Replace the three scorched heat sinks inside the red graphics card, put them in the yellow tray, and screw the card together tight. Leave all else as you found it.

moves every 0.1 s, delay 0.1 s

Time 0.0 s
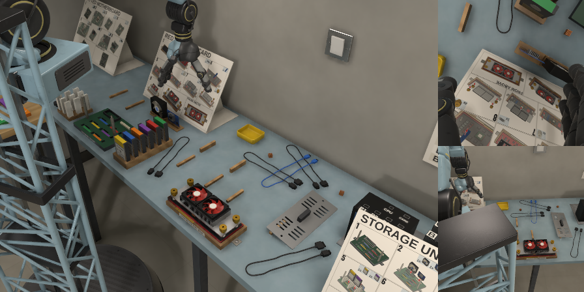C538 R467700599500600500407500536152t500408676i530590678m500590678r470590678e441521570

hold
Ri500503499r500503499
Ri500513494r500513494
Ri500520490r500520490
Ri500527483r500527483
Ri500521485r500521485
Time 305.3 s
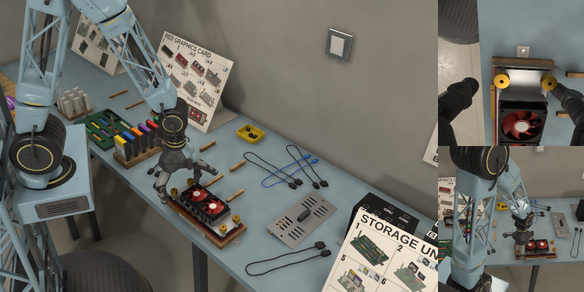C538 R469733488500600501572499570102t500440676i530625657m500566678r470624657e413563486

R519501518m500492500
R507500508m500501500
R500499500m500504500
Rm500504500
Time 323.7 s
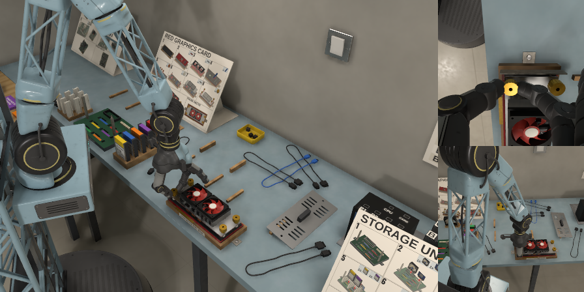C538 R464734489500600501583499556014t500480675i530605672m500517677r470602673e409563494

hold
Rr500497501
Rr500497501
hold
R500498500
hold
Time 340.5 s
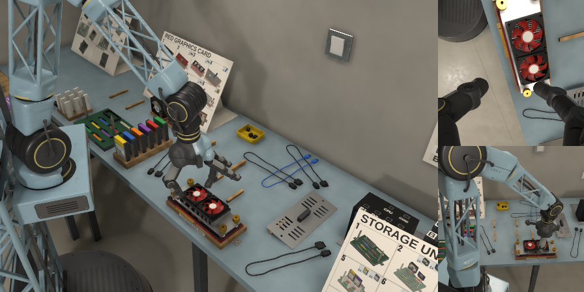C538 R482705465503600501588497548069t500453676i530624658m500546678r470623659e397559491

R493476530500483502500t500488500i500502498m500511500e474496477
R495482523500487502500m500508500
R497489514500492501500
R499495508500496501500
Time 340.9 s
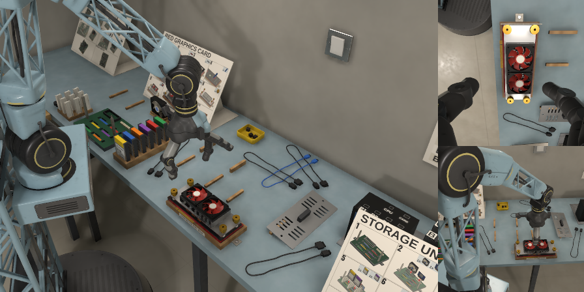C538 R479695477501600500574499567096t500439676i530622660m500559678r470625657e385557480

hold
hold
hold
hold
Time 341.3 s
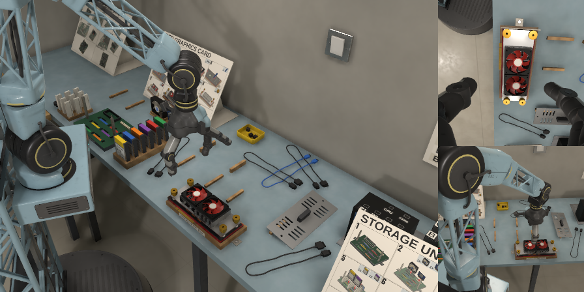C538 R478694479500600500571500570099t500438676i530623659m500560678r470625657e384557480

hold
R500501500
hold
hold
hold
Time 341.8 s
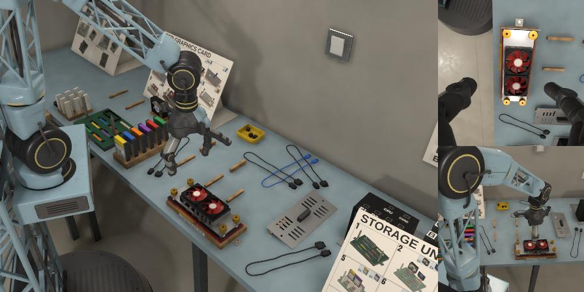C538 R478695479500600500572500570100t500437676i530623659m500560678r470625657e384557480

hold
hold
hold
hold
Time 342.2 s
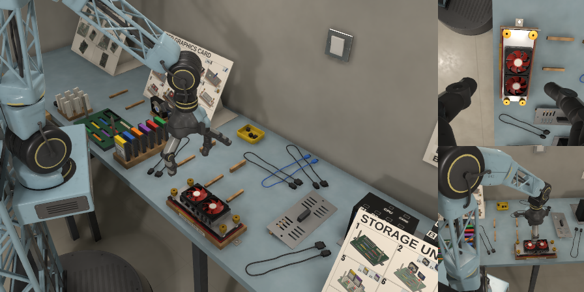C538 R478695479500600500572500570100t500437676i530623659m500560678r470625657e384557480

hold
hold
hold
hold
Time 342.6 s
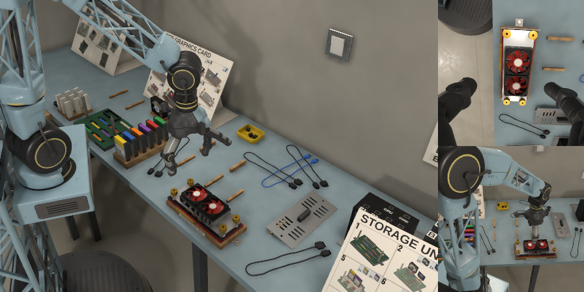C538 R478695479500600500572500570100t500437676i530623659m500560678r470625657e384557480

done
